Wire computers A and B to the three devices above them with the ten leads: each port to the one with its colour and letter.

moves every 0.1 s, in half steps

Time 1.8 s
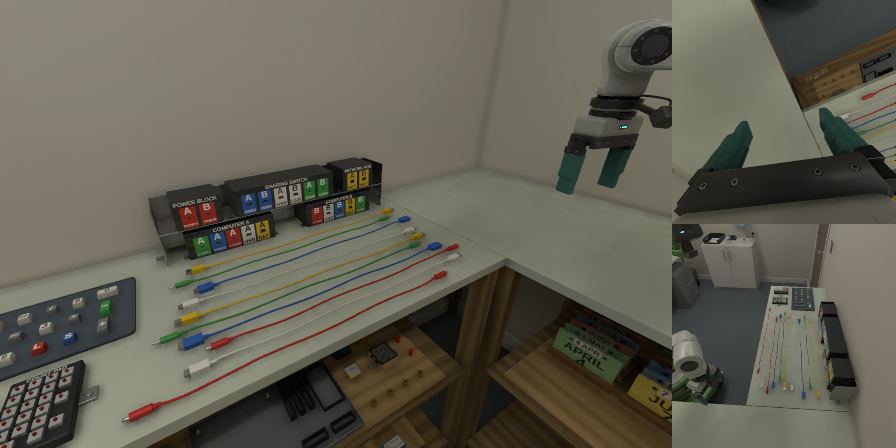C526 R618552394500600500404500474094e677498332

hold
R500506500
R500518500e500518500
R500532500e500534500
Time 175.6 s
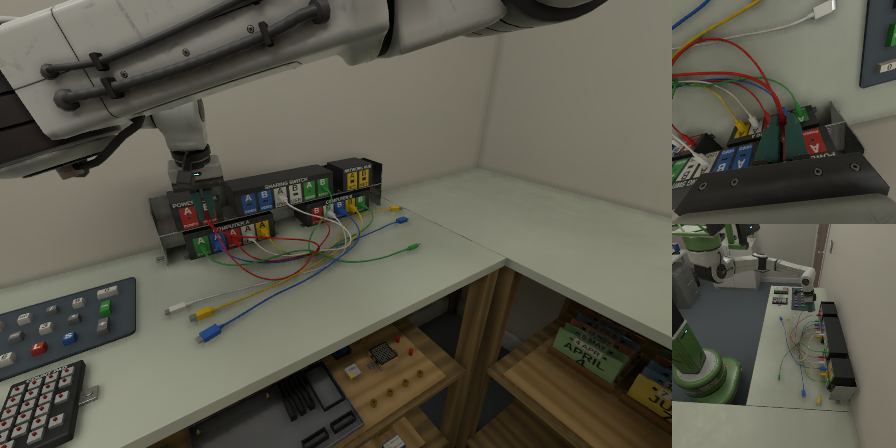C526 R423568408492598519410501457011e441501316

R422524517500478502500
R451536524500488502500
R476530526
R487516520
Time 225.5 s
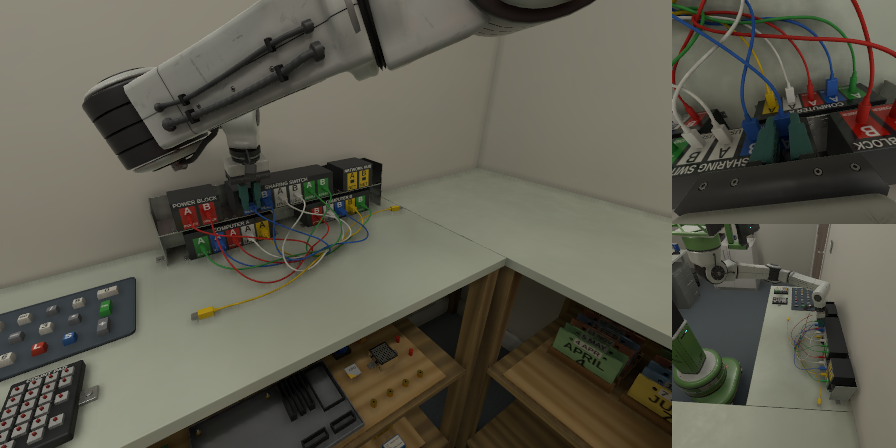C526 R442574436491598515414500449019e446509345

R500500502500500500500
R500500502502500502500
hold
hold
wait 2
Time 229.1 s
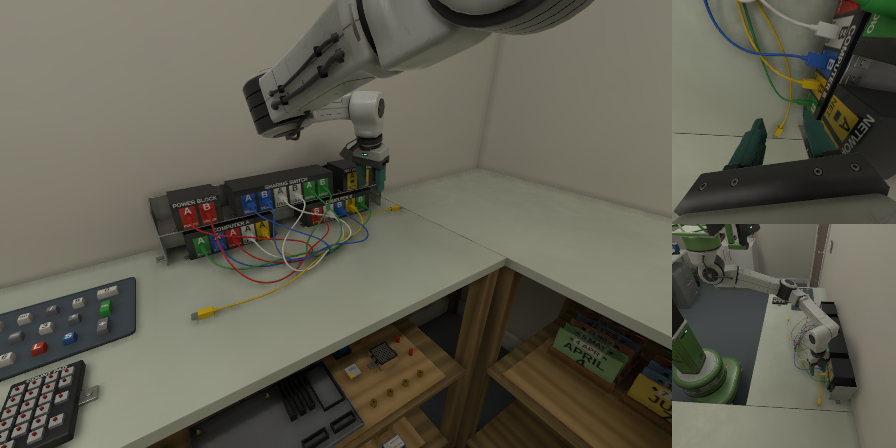C526 R525577472508598519424494565052e477509391

R558542547502528500500
R544536537502520502500
R528526524
R516518514
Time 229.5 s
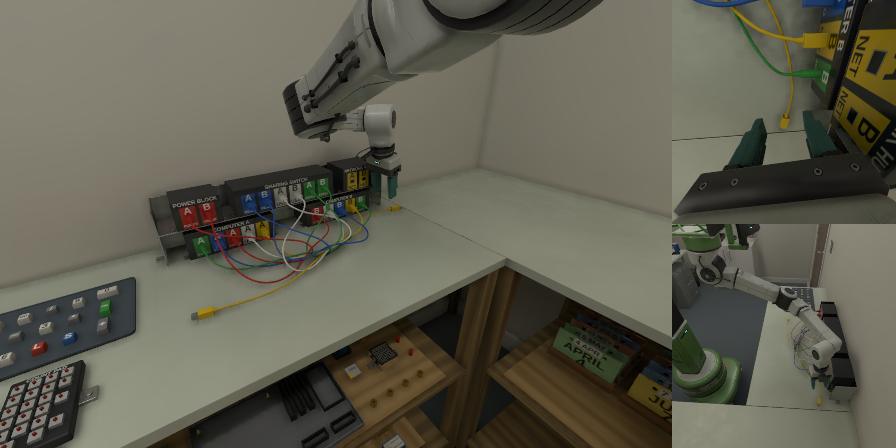C526 R535585480511598518435493575052e490512398

R507510507
R505506503
hold
hold
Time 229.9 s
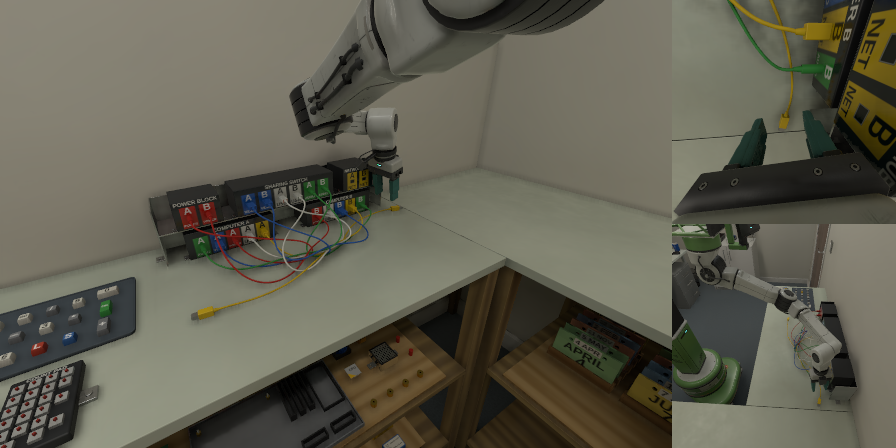C526 R537587481511598519434493575052e492512399

hold
R507510507500502500483
R519524515500504500500
R532540523500504500500
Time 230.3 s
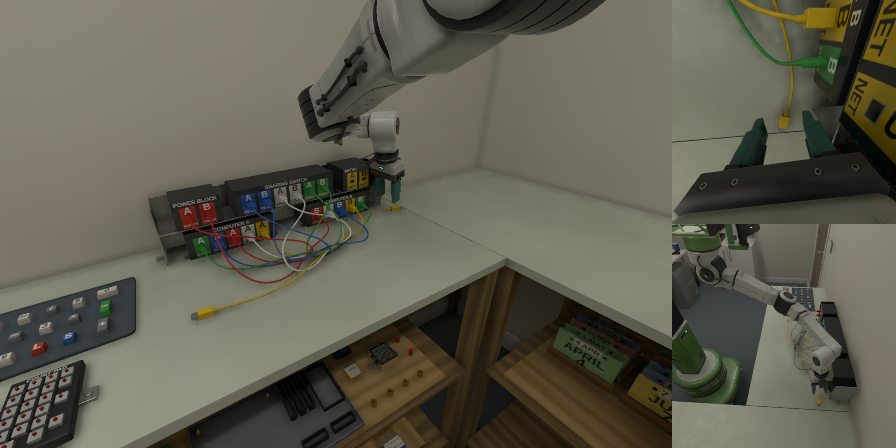C526 R539590483511598518436493576046e496513400

R537548529500504500500
R528548522500504500500
R516540512
R505526505
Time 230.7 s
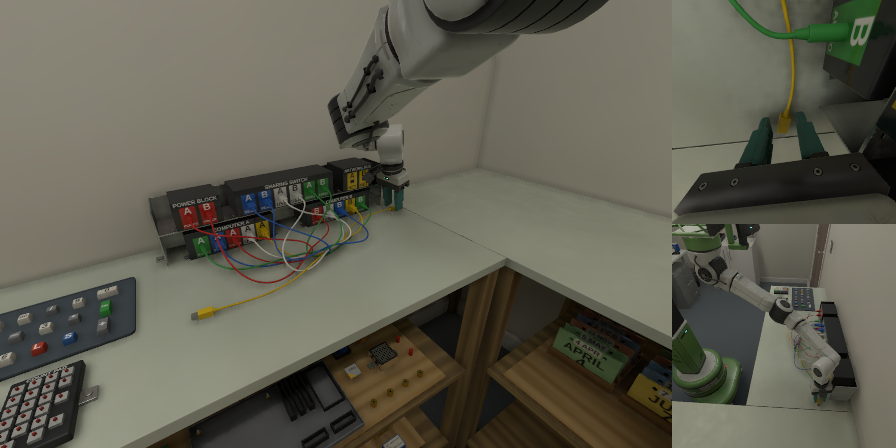C526 R544600487512598518437493578035e509516403

R504516501
R500506502
R500502500
hold
R500498500500500500465
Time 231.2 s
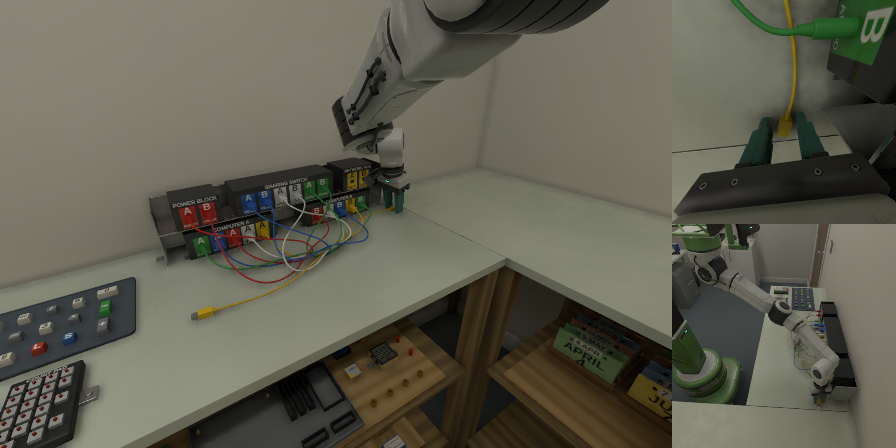C526 R544601487512598518437493578035e511517403

R500498500
hold
hold
hold
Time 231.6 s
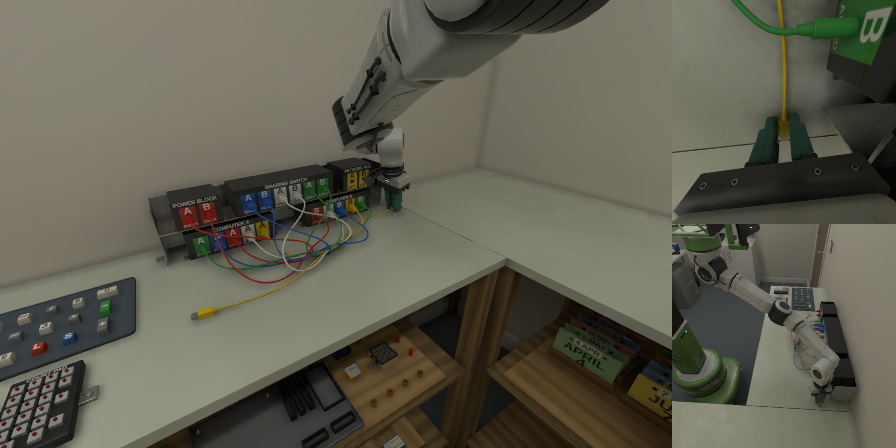C526 R544601487512598518437493578020e511517403

hold
hold
hold
R502474498
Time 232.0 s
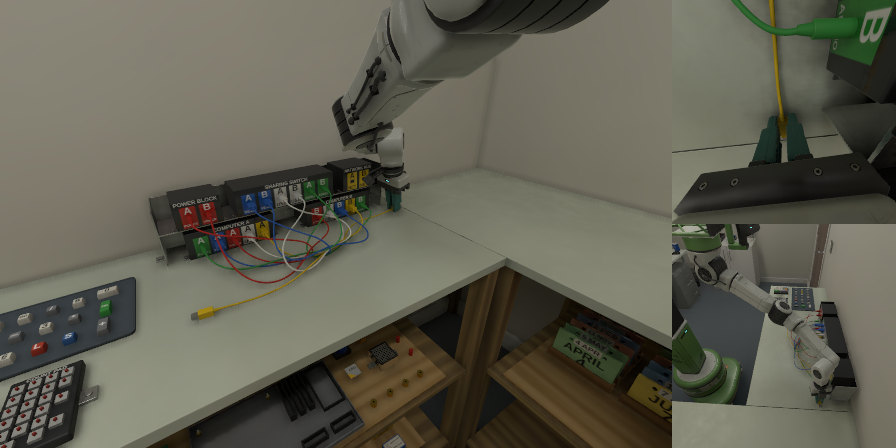C526 R544601487512598518437493578014e511517403

R502448489500496500500
R508442464500486500500e433478488
R518454434500478498500e422484478
R523462413498472498500e422492470
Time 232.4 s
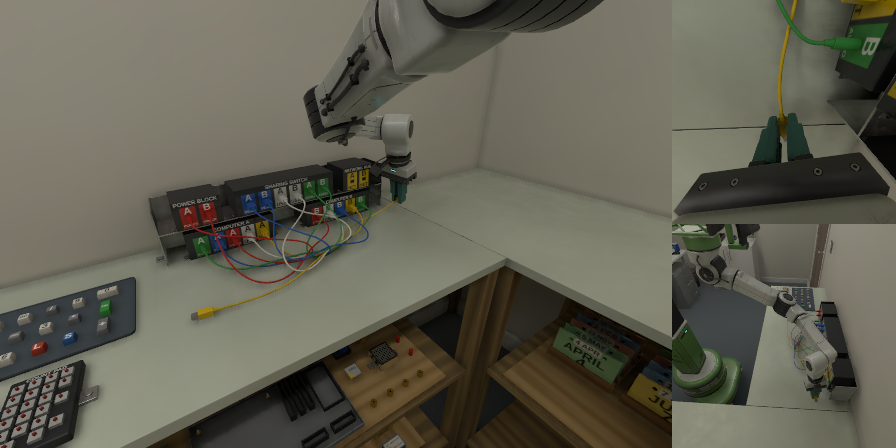C526 R547590478510597520429493570014e498514400

R525466403498468498500e435496472
R523466405498464498500
R518466410498462498500
R506470426498462498500
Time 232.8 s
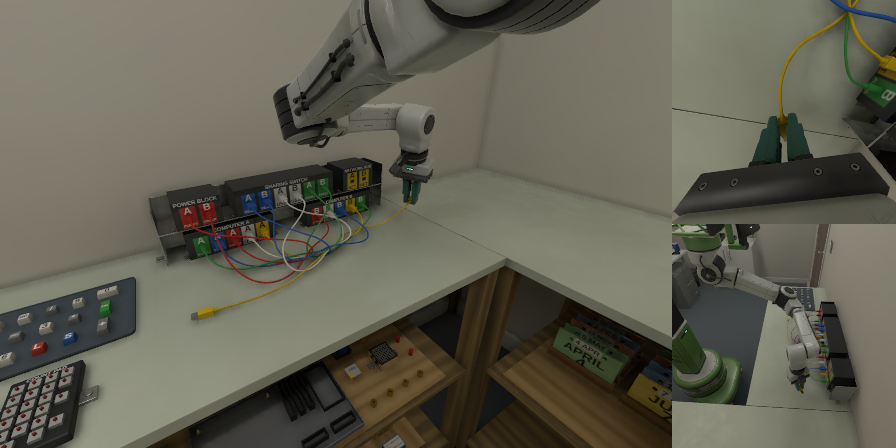C526 R551584461506597521415494552014e485513394

R497474444498462498500
R486478464497462496500e477498485
R476484479498462498500e482496489
R466486491498460498500e484500488
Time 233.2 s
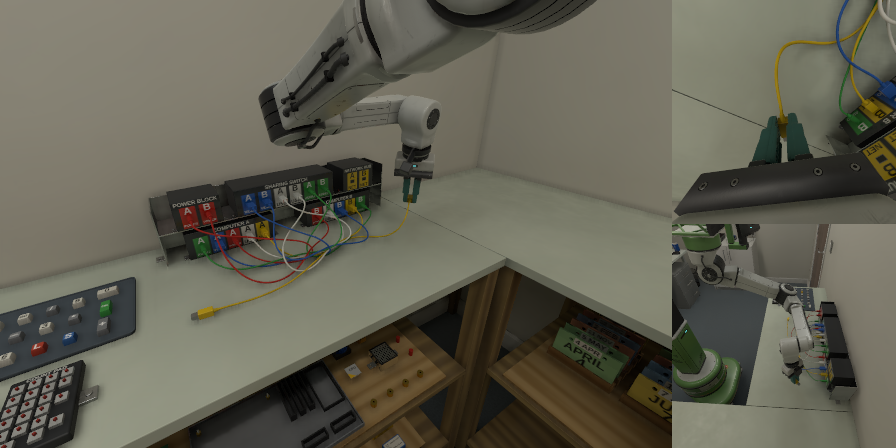C526 R547579452501598521403496523014e480513391

R465488497500460498500e486502488
R462486504500462498500e486500490
R459484509500462498500e487498492
R454484515500462498500e487496492
